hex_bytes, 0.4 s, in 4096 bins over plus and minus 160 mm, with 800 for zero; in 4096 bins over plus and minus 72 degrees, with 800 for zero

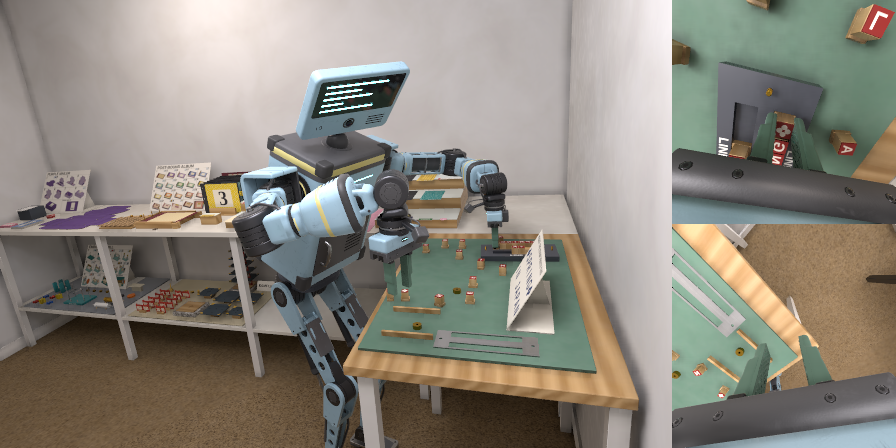R 87 419 900, 0 100 0, -74 1 -67, 36. L 487 585 1515, 1 100 -1, 29 1 96, 19. Base. Camera 633, -3 29 96, 99 11 0

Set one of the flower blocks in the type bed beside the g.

800800800800800800ACB8018008008007F9800B85800800800
